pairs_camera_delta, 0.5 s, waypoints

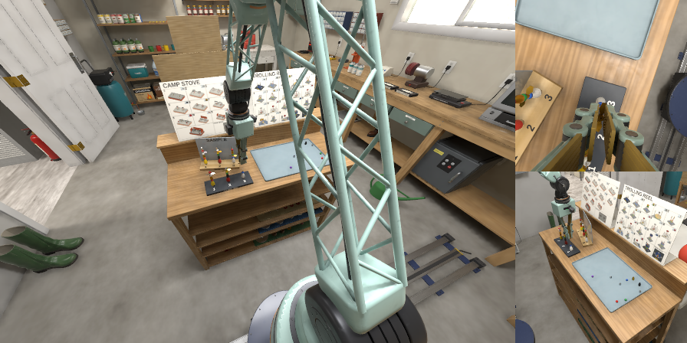R -78 -64 887, 0 71 70, 47 62 -63, 8. Camera 1582, 0 -71 -70

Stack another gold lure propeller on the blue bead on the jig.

position x=+0 y=+25 z=+25 rotation rx=+0.1 ry=+0.0 rz=+0.0 grip=-2
